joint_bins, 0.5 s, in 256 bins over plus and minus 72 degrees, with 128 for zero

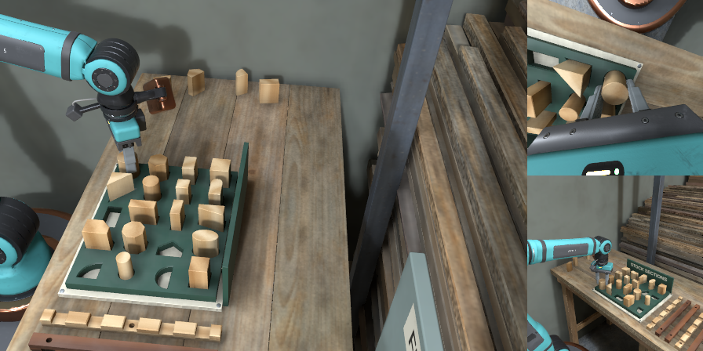R joints 3 -24 125 0 78 -30, 410 -17 61, 0 0 -100, -46 89 0, 41. Camera 695 -863 791, 0 75 -67, 100 3 4

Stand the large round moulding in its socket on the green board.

128 128 128 128 128 128 71
